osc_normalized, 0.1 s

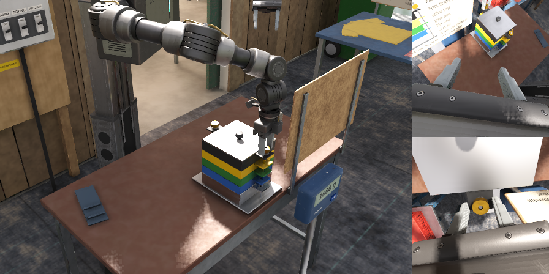R 623 -249 227, 0 0 -100, 28 96 0, 44. L 487 210 479, 20 -67 -71, -96 -28 0, 71. Base. Camera 852 -1424 1049, -29 78 -55, 93 36 1

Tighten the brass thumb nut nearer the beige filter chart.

[0.000, 0.000, 0.000, 0.000, 0.000, 0.000, 0.29, 0.000, 0.000, 0.000, 0.000, 0.000, 0.000, -0.29, 0.000, 0.000, 0.000]
